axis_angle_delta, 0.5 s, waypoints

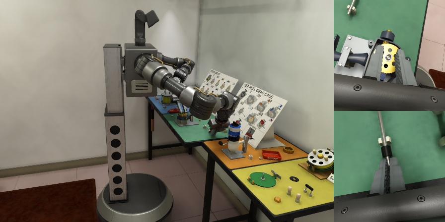R 458 -265 21, -7 53 -85, 99 14 0, 5. L 318 -57 86, 15 -68 -72, -98 -22 0, 20. Base. Camera -48 -1564 642, 16 93 -34, 99 -16 2

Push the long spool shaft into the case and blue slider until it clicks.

right position: -1.2 -0.1 3.2; rotation: -0.10 -0.16 0.98 0.9; gripper: 0.0
left position: 0.5 1.3 2.0; rotation: -0.92 0.37 -0.11 0.3; gripper: 2.4
base: 0.0 0.0 0.0
